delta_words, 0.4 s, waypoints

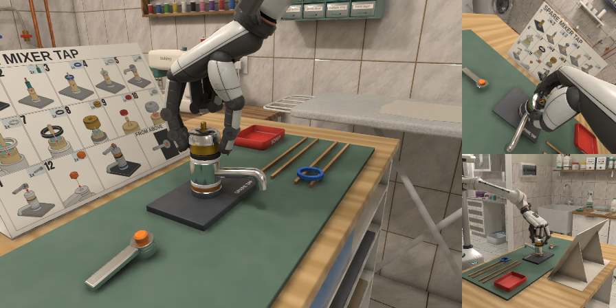R -47 177 539, 0 100 -1, -91 1 41, 53, tips 21 29 177, 34 104 178, 9 104 178, -14 57 94, -30 56 85. Camera 296, -1 35 94, 100 2 0

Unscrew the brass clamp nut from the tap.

R left 1 tipaway 1 cw 28 close 1t500500500i500500500m500500500r500500499l500500499
